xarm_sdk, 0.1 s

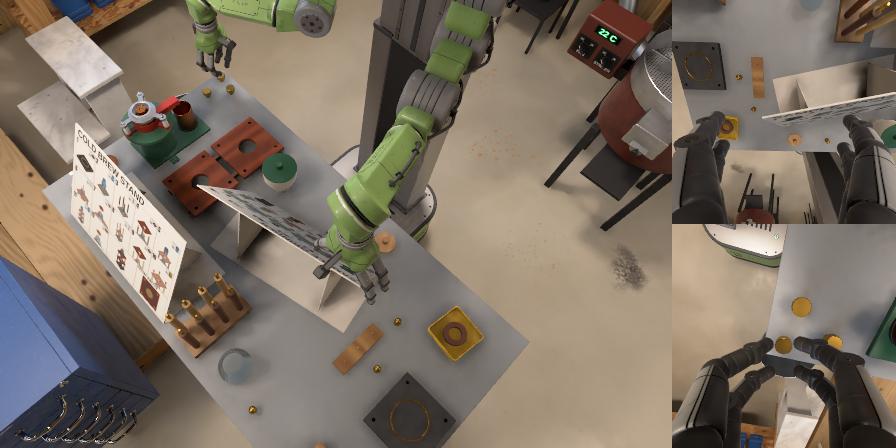R 261 -457 64, 0 1 -100, 97 26 0, 21, tips 18 -19 146, 18 19 146, -18 18 146, -18 -19 147. L 502 331 313, 0 0 -100, 0 -100 0, 126, tips 18 74 147, 18 -74 147, -18 -74 147, -18 74 147. Base. Camera 764 528 1188, -32 -29 -90, -71 70 3
right.set_servo_cartesian([261.0, -456.8, 64.4, 179.9, -0.3, 105.0])
right.set_gripper_position(144)
right.move_thumb(18.1, -18.8, 146.4)
right.move_index(18.4, 18.7, 146.5)
right.move_middle(-18.4, 18.5, 146.3)
right.move_ring(-18.4, -18.7, 146.5)
left.set_servo_cartesian([502.3, 331.3, 313.5, -180.0, 0.1, 0.0])
left.set_gripper_position(850)
left.move_thumb(18.4, 74.0, 146.6)
left.move_index(18.4, -74.1, 146.5)
left.move_middle(-18.4, -74.1, 146.5)
left.move_ring(-18.4, 74.1, 146.5)
base.move(0.0, 0.0, 0.0)

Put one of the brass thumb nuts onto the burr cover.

right.set_servo_cartesian([260.5, -457.3, 55.8, 180.2, 0.0, 104.6])
right.set_gripper_position(146)
right.move_thumb(18.1, -19.4, 146.1)
right.move_index(18.4, 19.1, 146.6)
right.move_middle(-18.4, 18.9, 146.4)
right.move_ring(-18.4, -19.0, 146.6)
left.set_servo_cartesian([502.6, 331.3, 313.4, -179.9, 0.1, 0.0])
base.move(0.0, -0.1, 0.0)
